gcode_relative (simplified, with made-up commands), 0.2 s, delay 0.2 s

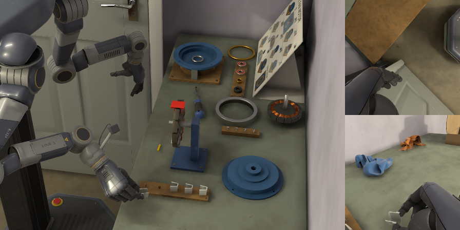R 416 -290 865, 61 24 -75, 41 -91 5, 7, tips 15 30 124, 16 60 126, 7 44 66, -10 41 59, -22 40 54. L 188 422 743, -71 19 -68, -69 1 73, 96, tips 15 12 123, 21 -106 124, 4 -106 125, -12 -107 122, -28 -104 102. Base. Camera 719 -1451 2082, -14 78 -61, 99 17 0

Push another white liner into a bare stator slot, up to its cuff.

T1 G91 G1 X-0.3 Y12.0 Z11.3 A-11.4 B5.3 C13.5 S0.0
